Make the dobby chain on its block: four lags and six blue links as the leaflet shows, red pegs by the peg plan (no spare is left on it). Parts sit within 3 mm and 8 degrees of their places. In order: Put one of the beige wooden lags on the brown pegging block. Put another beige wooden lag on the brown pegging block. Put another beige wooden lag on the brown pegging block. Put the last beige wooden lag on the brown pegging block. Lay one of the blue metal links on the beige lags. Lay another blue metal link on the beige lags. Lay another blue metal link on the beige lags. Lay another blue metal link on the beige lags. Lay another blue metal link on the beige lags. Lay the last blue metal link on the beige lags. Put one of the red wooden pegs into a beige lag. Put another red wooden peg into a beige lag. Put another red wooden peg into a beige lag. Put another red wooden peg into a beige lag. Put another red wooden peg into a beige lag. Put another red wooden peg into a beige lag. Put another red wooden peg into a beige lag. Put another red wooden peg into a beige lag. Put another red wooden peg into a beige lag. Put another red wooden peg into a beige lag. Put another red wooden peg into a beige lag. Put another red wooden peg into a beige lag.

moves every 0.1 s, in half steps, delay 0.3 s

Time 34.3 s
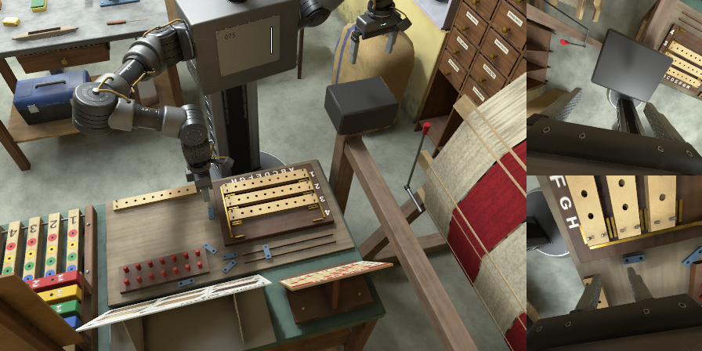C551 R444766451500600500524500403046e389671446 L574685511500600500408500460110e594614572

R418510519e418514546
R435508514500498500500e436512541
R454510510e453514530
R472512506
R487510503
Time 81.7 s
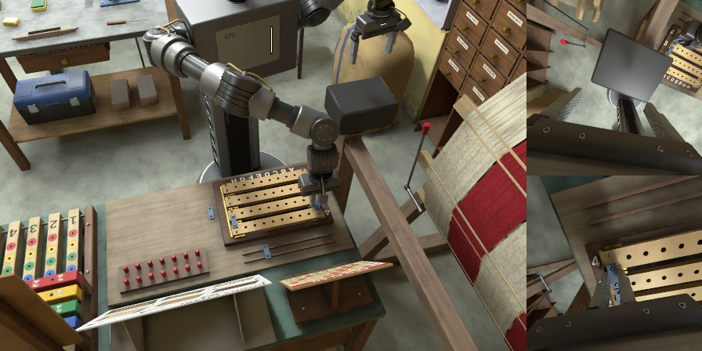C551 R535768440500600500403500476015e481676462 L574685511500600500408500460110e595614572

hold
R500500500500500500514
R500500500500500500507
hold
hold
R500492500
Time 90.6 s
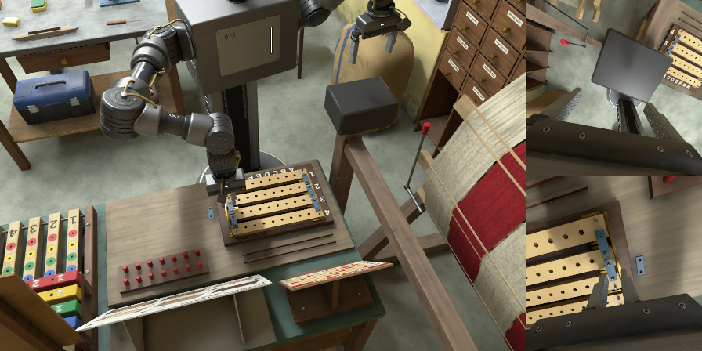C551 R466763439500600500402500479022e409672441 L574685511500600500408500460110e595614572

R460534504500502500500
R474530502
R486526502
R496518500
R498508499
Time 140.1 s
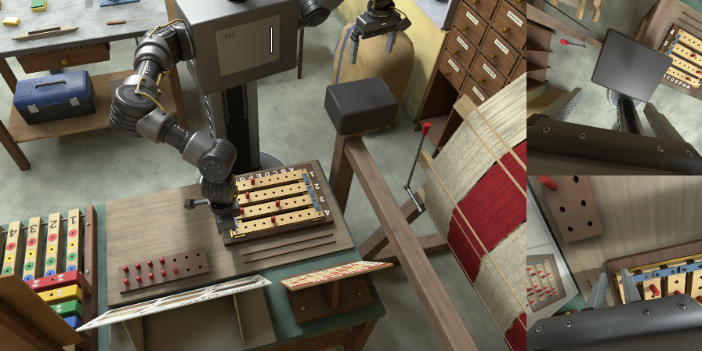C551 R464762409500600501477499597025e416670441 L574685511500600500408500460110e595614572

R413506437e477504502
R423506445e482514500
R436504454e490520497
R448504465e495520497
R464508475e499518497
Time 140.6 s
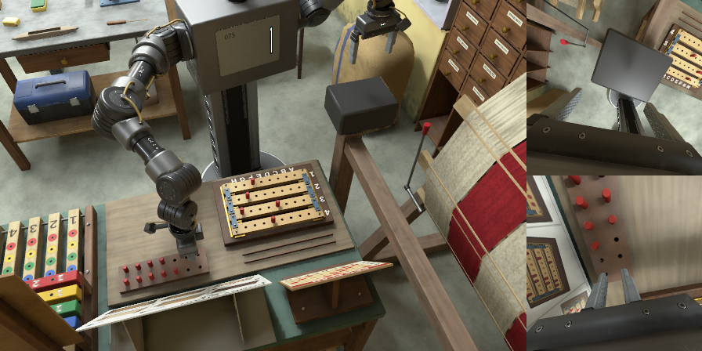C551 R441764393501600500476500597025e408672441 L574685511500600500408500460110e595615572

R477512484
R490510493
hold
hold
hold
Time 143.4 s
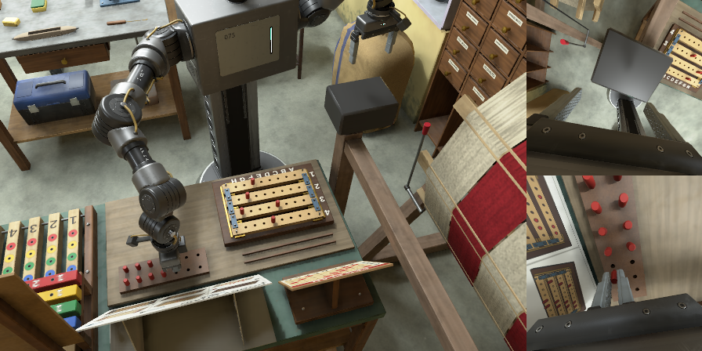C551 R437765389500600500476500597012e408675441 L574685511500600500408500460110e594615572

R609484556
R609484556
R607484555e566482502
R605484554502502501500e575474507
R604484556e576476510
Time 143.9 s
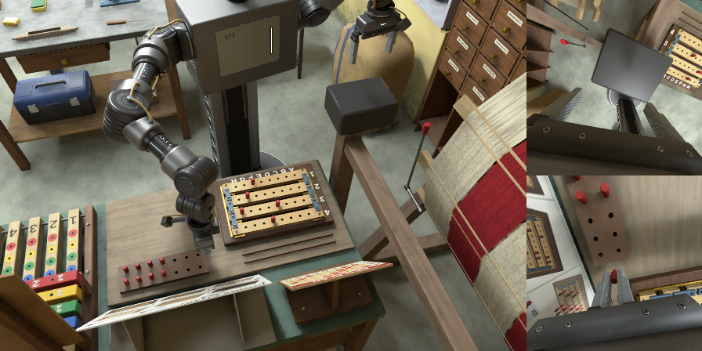C551 R461761402500600500476500597012e418673440 L574685511500600500408500460110e594615572

R606484556
R605486554
R601488552e580488519
R594490548e580484523
R582496542e567488523
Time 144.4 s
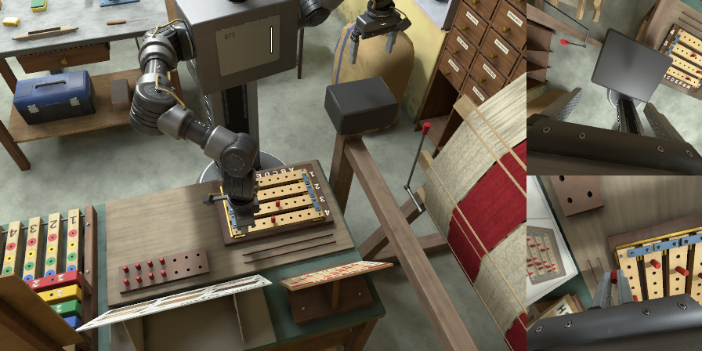C551 R486757415500600500477500597012e437669443 L574685511500600500408500460110e595614572

R562508532
R546520524
R527526514
R514526507
R505516503
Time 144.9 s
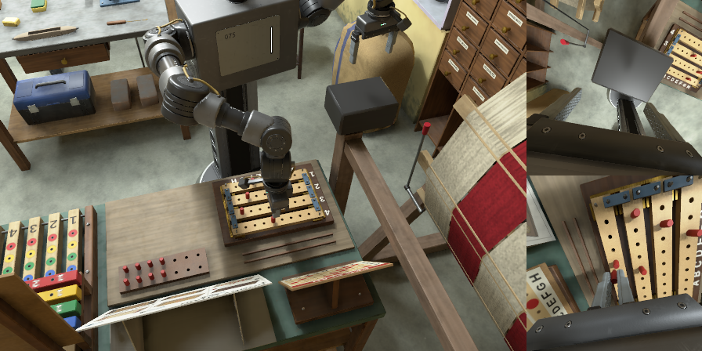C551 R506756426499600501477499597012e453668448 L574685511500600500408500460110e595614572

R502506501498500499500
hold
hold
hold
R498506499
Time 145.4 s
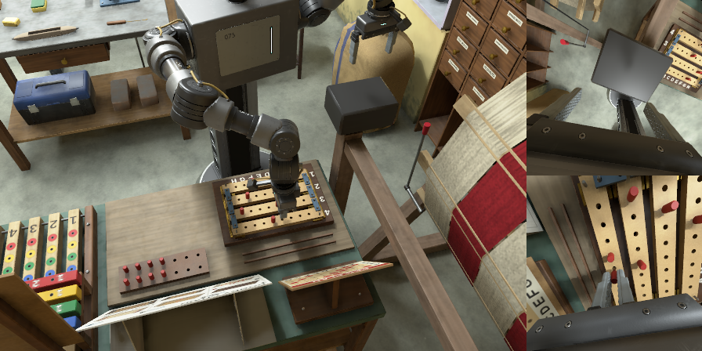C551 R509761427500600500477500597012e455671448 L574685511500600500408500460110e595614572

R497514501
R497522501
R499526502
R500524500
R500520500
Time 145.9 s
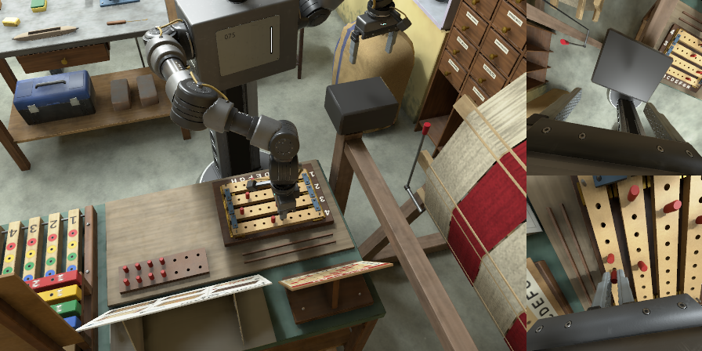C551 R509763427500600500477500597012e454672447 L574685511500600500408500460110e595614572

hold
hold
hold
R500502500500500500514
R500502500500500500513
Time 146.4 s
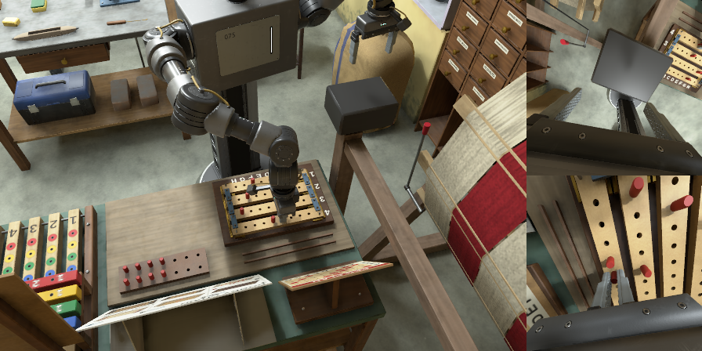C551 R509766427500600500477500597012e455675447 L574685511500600500408500460110e595614572

hold
hold
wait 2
R499488502
R500468500
R493458496
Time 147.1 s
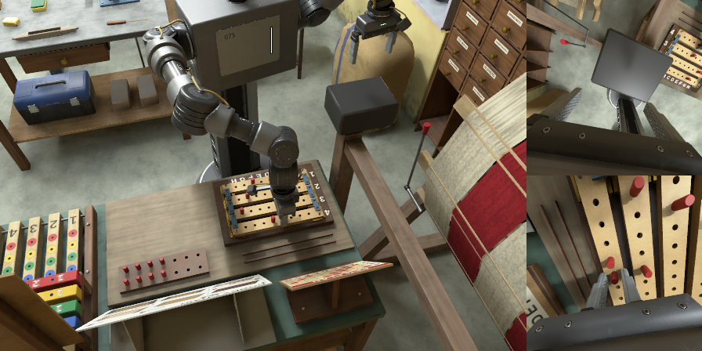C551 R509767427500600500477500597025e455675447 L574685511500600500408500460110e595614572

R479460494
R452476484
R422492472e430482482
R398504461
R386508460
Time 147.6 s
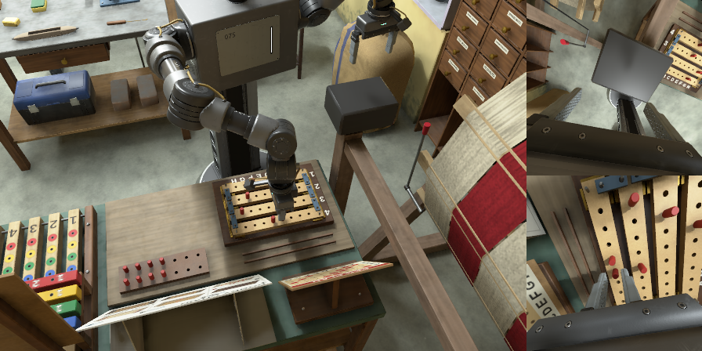C551 R505759426500600500477500597025e450670446 L574685511500600500408500460110e595614572

R381508460
R382506458
R382506458
R381508457e415494499
R381508457e418496503
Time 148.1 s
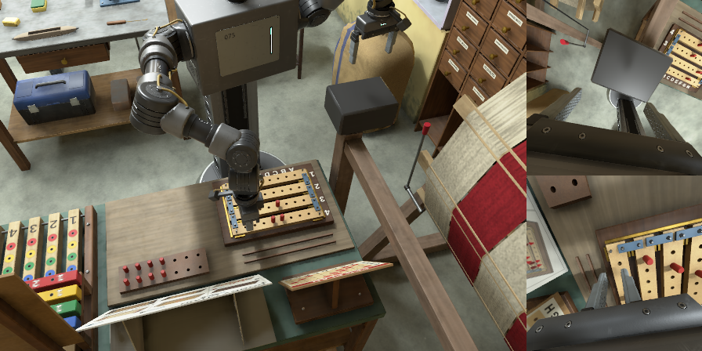C551 R479761416500600500477500597025e427669441 L574685511500600500408500460110e594615572

R381508457
R382508458
R386508460
R391506462500498500500e437518508
R401506465
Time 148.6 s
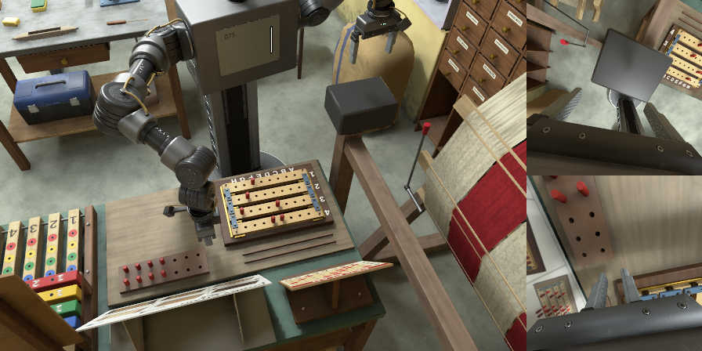C551 R450763405500600500477500597025e406669442 L574685511500600500408500460110e595614572

R416506471
R428506474
R447506482
R466510487
R480512494
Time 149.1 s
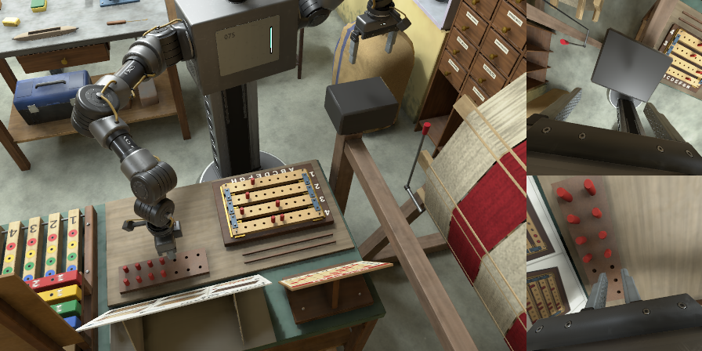C551 R426764396501600500476500597025e394672444 L574685511500600500408500460110e595614572

hold
R498502499
hold
hold
hold
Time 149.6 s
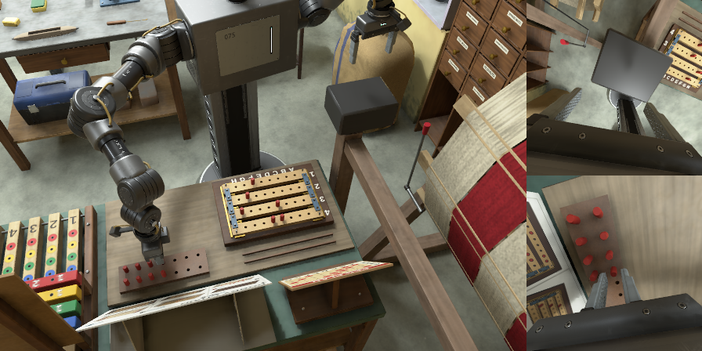C551 R422766395500600500476500597025e392674444 L574685511500600500408500460110e595614572

R503504499
R503512499
R501522498e503526495
R500528500
R498526499
R500518500
hold
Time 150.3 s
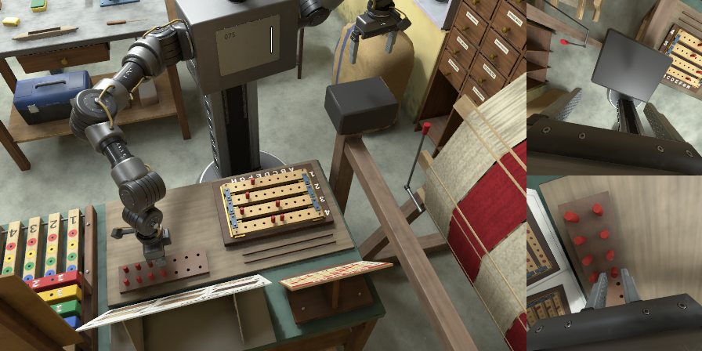C551 R423770395500600500476500597025e392677443 L574685511500600500408500460110e595614572

hold
hold
R500500500500500500482
hold
hold
hold
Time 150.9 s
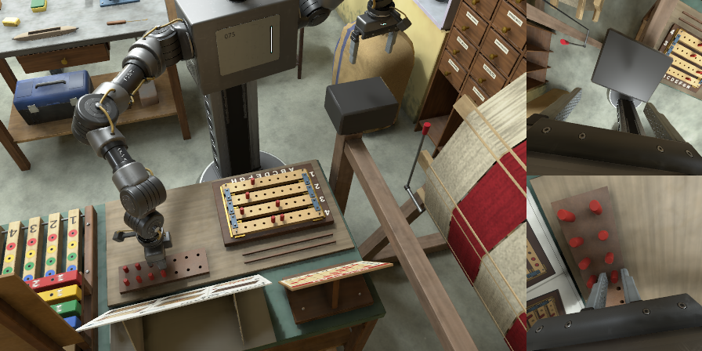C551 R423772395500600500476500597025e393679443 L574685511500600500408500460110e595614572

hold
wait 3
R500484500
R502466501
R513456509
R530460520
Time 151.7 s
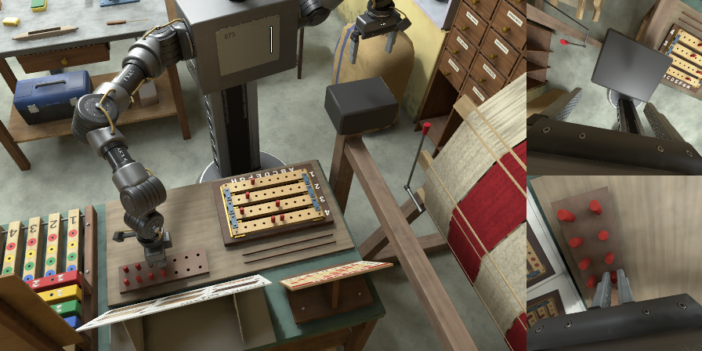C551 R423772395500600500476500597012e393678443 L574685511500600500408500460110e595614572

R559470539
R583476554
R599480566502500501500
R603480571e539482493
R605480572e549482492
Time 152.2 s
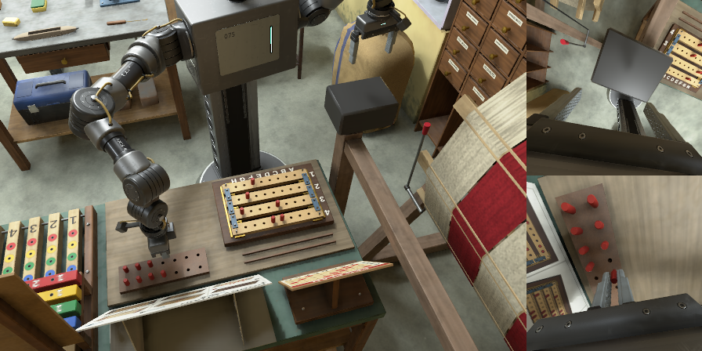C551 R430763400500600500476501597012e393673444 L573685511500600500408500460110e595614572

R604480569e560474493
R604480569e568468494
R604482569e574472495
R604484569e576482496
R606486570500502500500e582490497
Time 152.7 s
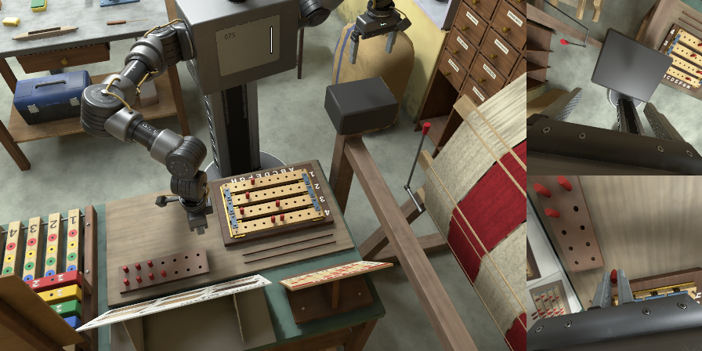C551 R457758418500600500476500597012e406668442 L574685511500600500408500460110e595614572

R603494571e588494500
R606500570
R604508569
R602512568e599502513
R593514563e596492520
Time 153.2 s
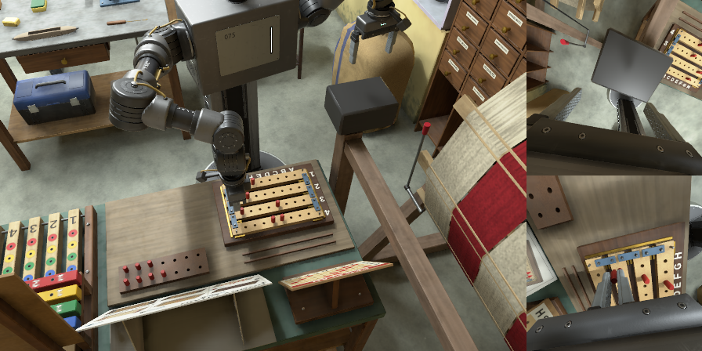C551 R480756434499600500477500597012e426665442 L574685511500600500408500460110e595614572

R584512556e587494522
R568510546e569502519
R555508537e553506516
R537510524
R524512515
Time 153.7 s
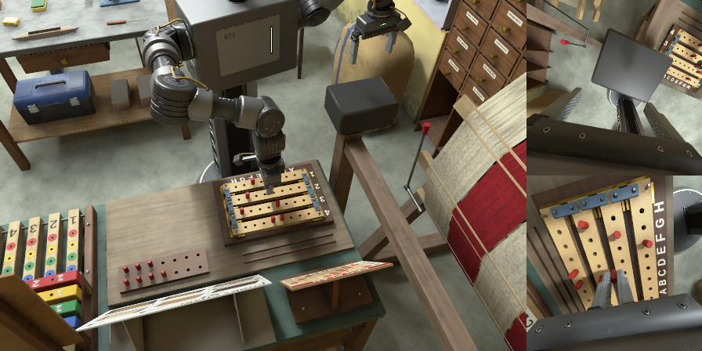C551 R503758449499600500477500597012e449665447 L574685511500600500408500460110e595614572

R512510506
hold
hold
hold
hold
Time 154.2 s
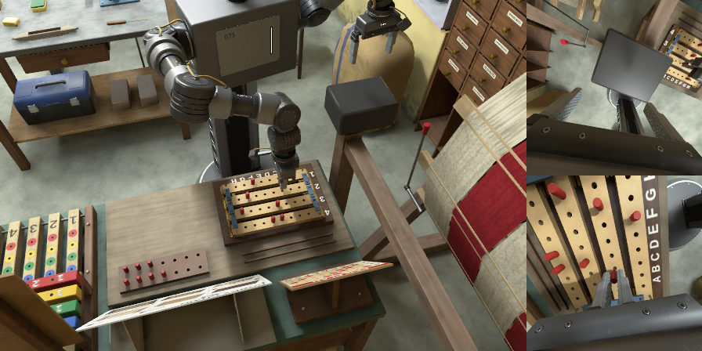C551 R510761454500600500477500597012e454667448 L574685511500600500408500460110e594615572

R499506502
R499512502
R499522502
R499526502
R499526502
R500518500
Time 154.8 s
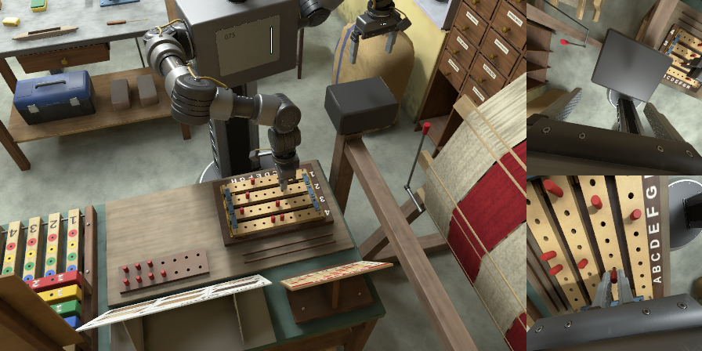C551 R510764454500600500477500597012e455669448 L574685511500600500408500460110e594615572

R500510500
hold
hold
hold
R500502500500500500515
R500502500500500500513
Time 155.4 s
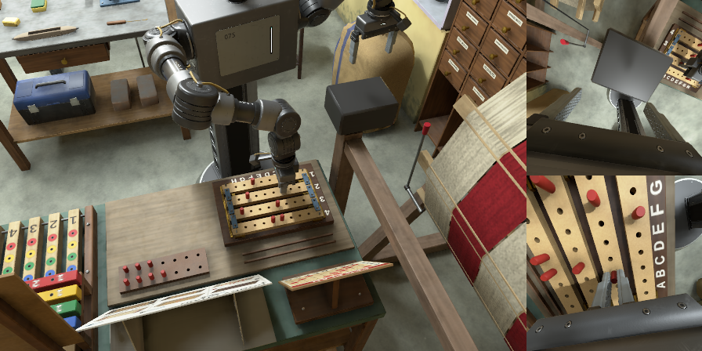C551 R510766454500600500477500597012e455671448 L574685511500600500408500460110e594615572

hold
hold
R500496500
R500488500
R500478500
R498472499
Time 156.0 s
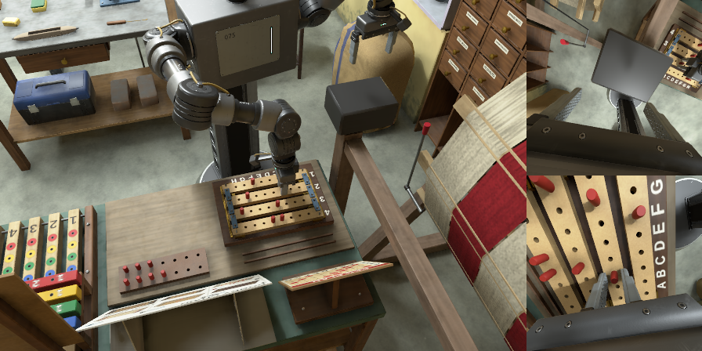C551 R510767454500600500477500597025e455671448 L574685511500600500408500460110e594615572

R494468495
R482468486
R463476472
R441490454e441488483
R420500437e421488480
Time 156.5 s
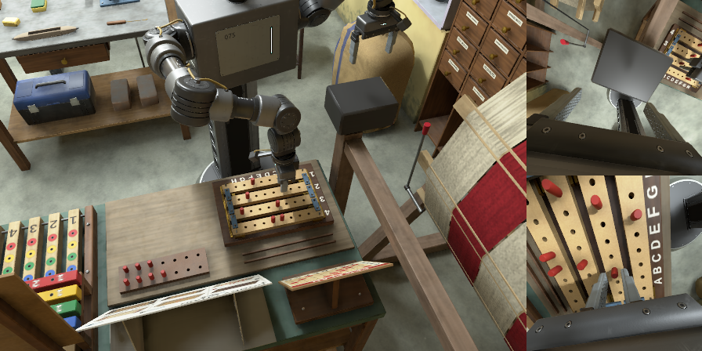C551 R509761454500600500477500597025e453667448 L574685511500600500408500460110e594615572

R410504429
R405506427
R405506427
R408504426
R408504426e426500496
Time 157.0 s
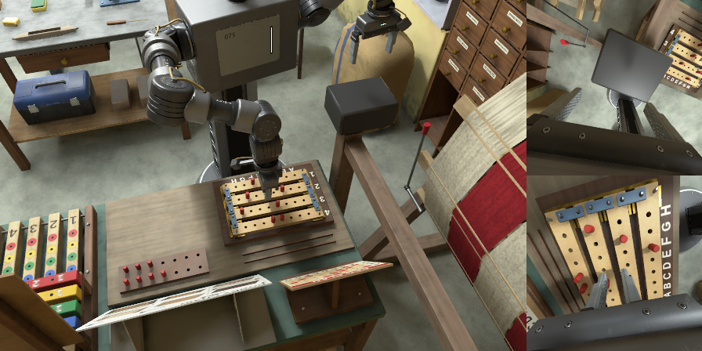C551 R491760439500600500477500597025e435665443 L574685511500600500408500460110e595614572

R408506426500500500500e431500498
R407506428e435502500
R407506428e441506501
R405508427e447508502
R407508428
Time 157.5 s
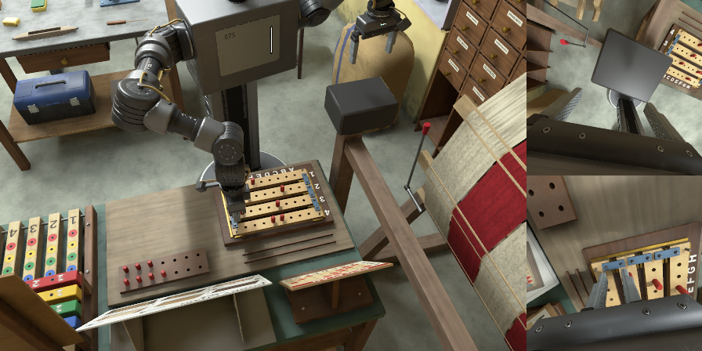C551 R471761422500600500477500597025e416666442 L574685511500600500408500460110e595614572

R407508428e457522500
R408508426e464526500
R410508429500498500500
R417506433
R423506440e490524497
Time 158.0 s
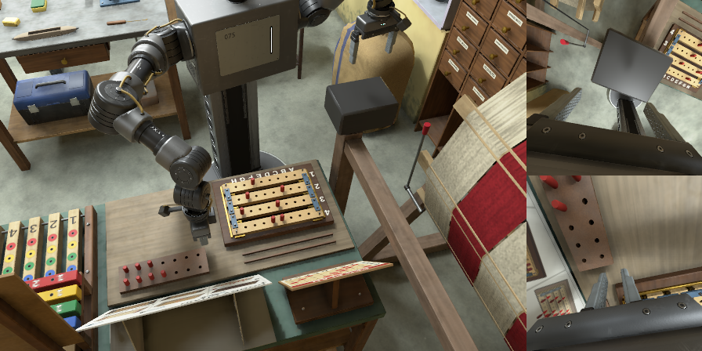C551 R448763404500600500477500597025e405670442 L574685511500600500408500460110e595614572

R438504450e497524496
R448504460
R460506468
R473510477
R486510488
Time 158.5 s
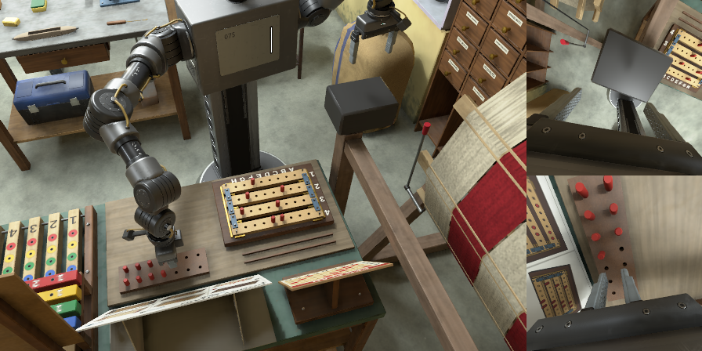C551 R429764389500600501476499597025e403675441 L574685511500600500408500460110e595614572

hold
hold
R500500500
hold
hold
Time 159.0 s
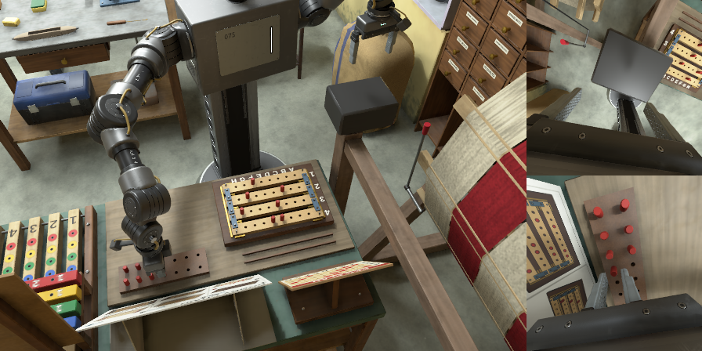C551 R425766385500600500476500597025e404677441 L574685511500600500408500460110e595614572

R502506501
R502512501
R500522500
R501528498e502528496
R500526500
R500518500
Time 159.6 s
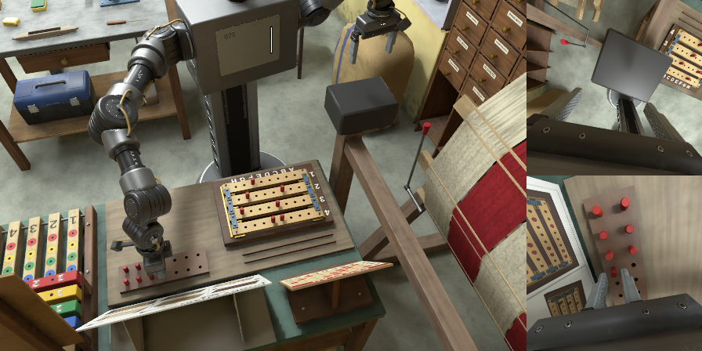C551 R425768385500600500476500597025e405678441 L574685511500600500408500460110e595614572

hold
hold
hold
R500500500500500500482
R500500500
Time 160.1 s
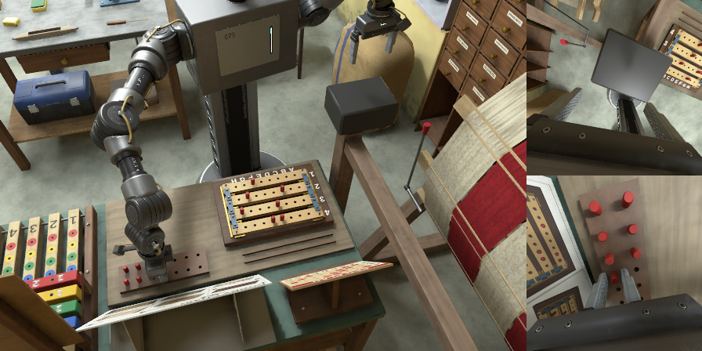C551 R425772385500600500476500597025e405682440 L574685511500600500408500460110e595614572

hold
hold
hold
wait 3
R500484500
R502466501
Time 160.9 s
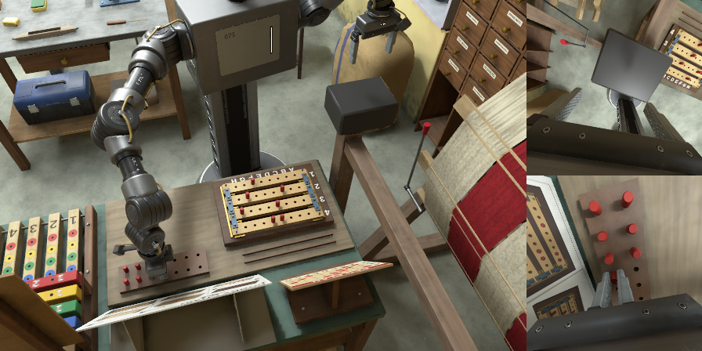C551 R425772385500600500476500597012e405682440 L574685511500600500408500460110e595614572

R512458508
R527464518
R552474534
R576482545
R590486557
R597486561
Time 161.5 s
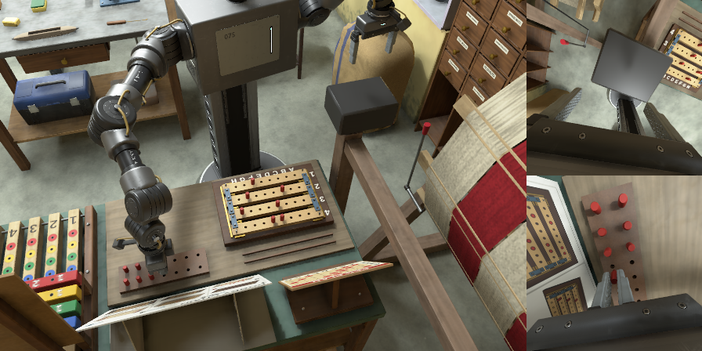C551 R430764388500600500476500597012e403677441 L574685511500600500408500460110e595614572

R599484562e530484498
R600486563e543470500
R597486561500502500500e547472500
R598486564e555480499
R599486562
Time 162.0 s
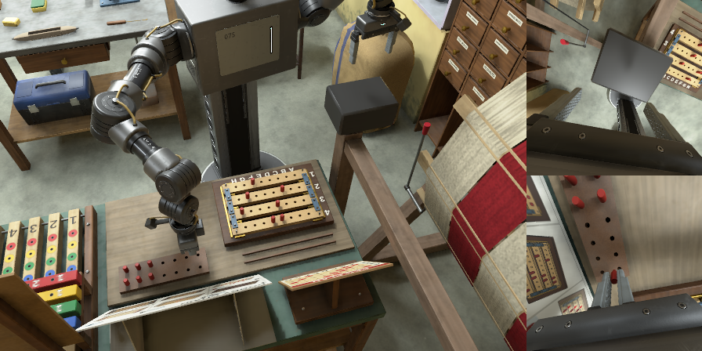C551 R450761401500600500476500597012e409673441 L574685511500600500408500460110e595614572

R600488563e566482502
R597488561e573476506
R599486562e574478509
R599486562e576488510
R598490564e578498511
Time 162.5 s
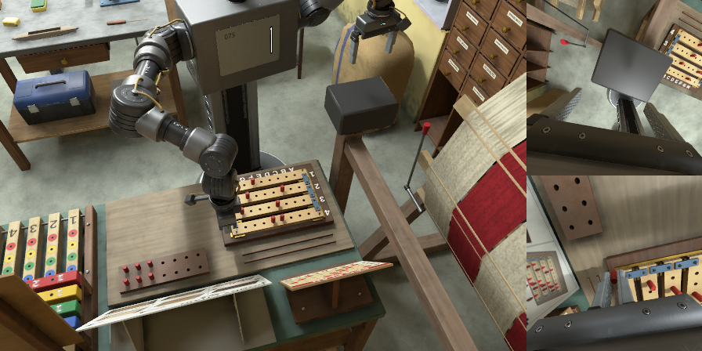C551 R474758416500600500477500597012e424668441 L574685511500600500408500460110e594615572

R595492560e580498514
R590494557
R584496552e575498520
R573502546e570488525
R558512536e559496521
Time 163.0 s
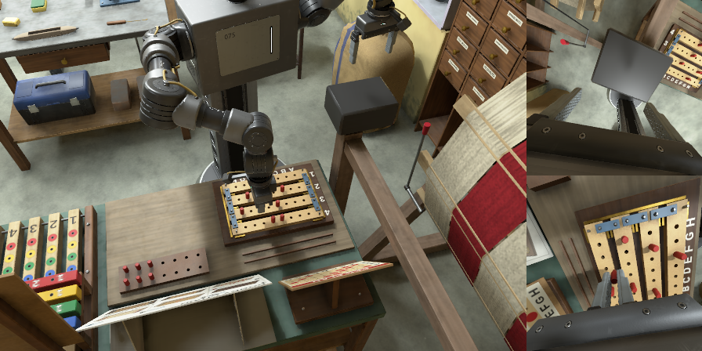C551 R497755431500600500477500597012e443666445 L574685511500600500408500460110e595614572

R541522525e540506514
R522528514
R511526505
R504516502
R501506503
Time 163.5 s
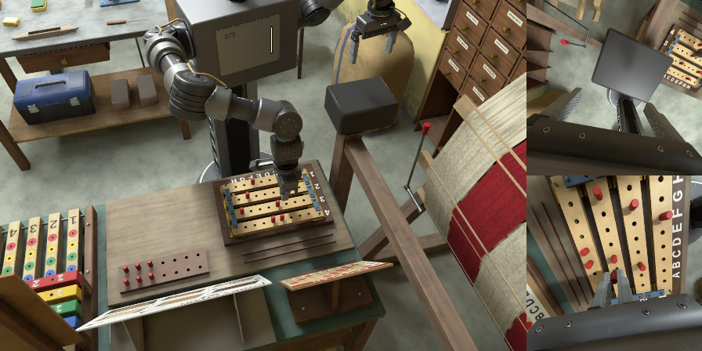C551 R512759441500600500477500597012e456667449 L574685511500600500408500460110e595614572

hold
hold
hold
hold
R497506501
